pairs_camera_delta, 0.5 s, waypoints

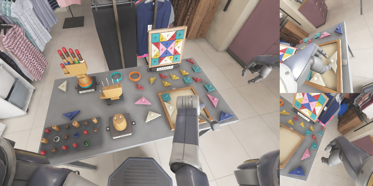R 473 -69 530, 0 57 82, -14 -81 57, 14, tips 15 26 125, 16 67 126, 6 44 74, -10 40 66, -21 40 59. L 257 108 607, 1 58 82, -76 54 -37, 13, tips 15 -27 124, 15 -68 126, 6 -43 70, -10 -41 63, -21 -39 57. Base. Head 2 55. Camera 617, 0 -57 -82

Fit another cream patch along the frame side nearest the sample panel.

R: position x=+0 y=+0 z=+0 grip=+1 thumb thumb_x=+0 thumb_y=+0 thumb_z=+0 index index_x=+0 index_y=-1 index_z=+0 middle middle_x=+0 middle_y=+0 middle_z=+0 ring ring_x=+0 ring_y=+0 ring_z=+0 little little_x=+0 little_y=+0 little_z=+0 | L: position x=-175 y=-52 z=-36 rotation rx=+0.1 ry=+0.7 rz=+1.4 grip=+1 thumb thumb_x=+0 thumb_y=+0 thumb_z=+0 index index_x=+0 index_y=+1 index_z=+0 middle middle_x=+0 middle_y=+0 middle_z=+4 ring ring_x=+0 ring_y=+0 ring_z=+3 little little_x=+0 little_y=+0 little_z=+2 | base forward=+0 left=+0 turn_left=+0.0
